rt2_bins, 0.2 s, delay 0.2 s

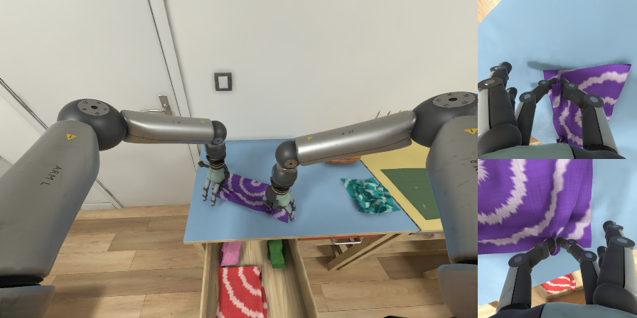R 475 -157 814, 8 -4 -100, -39 -92 0, 0, tips 0 -13 145, 23 78 145, 0 5 147, -23 77 146. L 574 72 816, -4 1 -100, 84 -55 -3, 0, tips 0 9 145, 23 -78 145, 0 -5 148, -23 -78 145. Base. Camera 139 -3 1411, 72 -2 -69, -3 -100 0

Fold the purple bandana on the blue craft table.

0 128 129 125 128 128 128 255 128 128 128 128 128 128 128 128 128 128 128 128 128 128 127 128 128 128 255 128 128 128 128 128 128 128 128 128 128 128 128 128 128 128
